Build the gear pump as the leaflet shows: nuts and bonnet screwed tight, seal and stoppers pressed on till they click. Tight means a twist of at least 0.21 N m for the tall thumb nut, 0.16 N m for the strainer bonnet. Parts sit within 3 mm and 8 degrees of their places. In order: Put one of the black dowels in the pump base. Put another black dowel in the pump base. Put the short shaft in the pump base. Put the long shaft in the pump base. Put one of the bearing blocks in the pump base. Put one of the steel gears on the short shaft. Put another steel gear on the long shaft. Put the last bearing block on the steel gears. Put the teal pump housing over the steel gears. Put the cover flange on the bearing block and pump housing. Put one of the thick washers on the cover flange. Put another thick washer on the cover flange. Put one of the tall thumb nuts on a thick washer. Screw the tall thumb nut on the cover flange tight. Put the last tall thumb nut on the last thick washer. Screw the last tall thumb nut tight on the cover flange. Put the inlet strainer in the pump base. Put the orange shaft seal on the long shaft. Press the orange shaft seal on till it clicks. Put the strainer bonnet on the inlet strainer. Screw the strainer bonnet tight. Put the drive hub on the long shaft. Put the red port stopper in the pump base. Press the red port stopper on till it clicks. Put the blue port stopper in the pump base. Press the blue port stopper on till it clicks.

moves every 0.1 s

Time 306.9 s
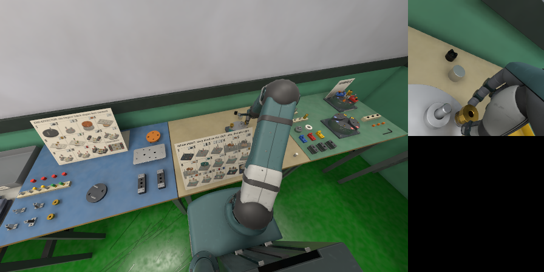C553 R578678423499600500530500595012t511527625i518564625m507545569e556561337

hold
Rt502498500i498502500
Rt501495500i499505500
Rt500496500i501505500
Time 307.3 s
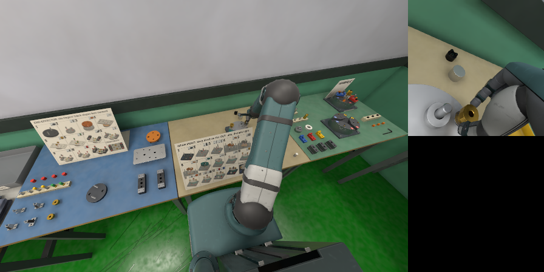C553 R578678423499600500530500595017t514524625i515568625m507545569e556561337

R500500500t494498500i506502500
Rt488502500i512497500
Rt484507500i514493500
Rt489509500i511492500
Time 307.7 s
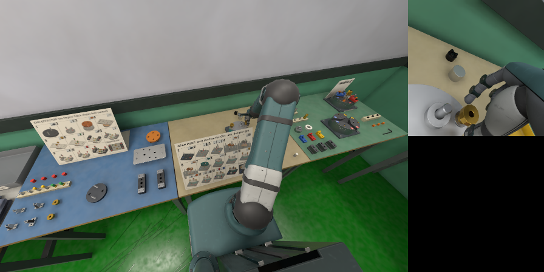C553 R578678423499600500530500595013t500526625i529565625m507545569e556561337

Rt497510499i503492499
Rt506511499i496490498
Rt509512499i493488497
Rt510507500i494492498
